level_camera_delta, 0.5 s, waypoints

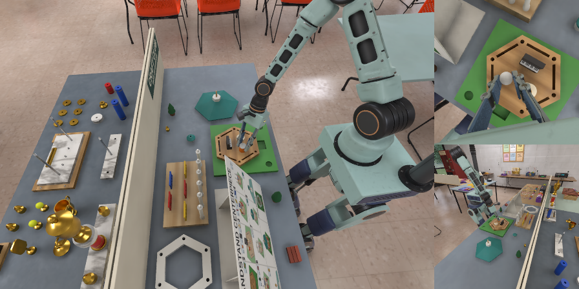R 99 826 583, -23 94 -25, -76 -1 65, 29. Base. Camera 1659, -2 82 58, 100 2 0

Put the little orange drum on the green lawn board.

R500511500500500500510 B500500500
